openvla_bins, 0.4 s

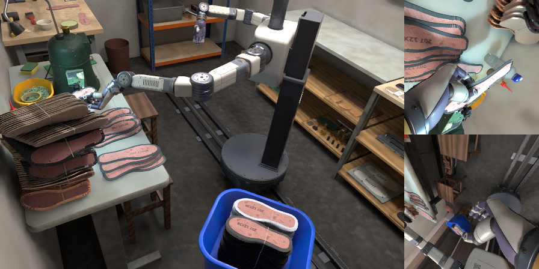R -35 -600 1900, -2 64 -77, -20 75 63, 47, tips 15 15 125, 21 78 125, 4 78 125, -13 78 122, -27 80 109. L -520 -152 1348, -100 -8 -2, 8 -88 -46, 0, tips 16 -39 125, 21 -55 126, 4 -52 126, -12 -48 122, -27 -50 109. Base. Camera 1706, 6 -76 -65

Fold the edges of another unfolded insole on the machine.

128 128 128 128 128 128 126 128 128 128 128 128 128 128 128 128 128 128 128 128 128 128 130 122 134 127 150 147 0 128 128 128 128 128 128 128 128 128 128 128 128 128 128 128 128 128 128
